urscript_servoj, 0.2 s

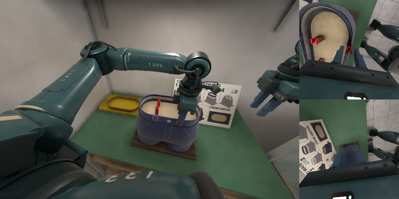R joints 121 38 -115 88 -65 87 -59, 498 -210 357, -1 0 -100, -98 -22 1, 32. L joints 100 22 -91 104 -80 91 4, 402 33 298, 0 0 -100, -98 -21 0, 32. Torso joints 413. Base. Head 25 40. Camera 106 36 610, 69 32 -64, 42 -91 0
servoj([2.1142, 0.6669, -1.9998, 1.5393, -1.1374, 1.5260, -1.0220]) # right
rq_move(181) # right
servoj([1.7489, 0.3837, -1.5856, 1.8147, -1.4007, 1.5849, 0.0747]) # left
rq_move(180) # left
set_torso([0.413])
set_base([0.000, 0.000, 0.0000])
set_head([0.4356, 0.6986])

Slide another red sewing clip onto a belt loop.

servoj([1.7697, 0.3837, -1.5670, 1.7998, -1.3763, 1.6081, 0.0644]) # left
set_head([0.4331, 0.6987])
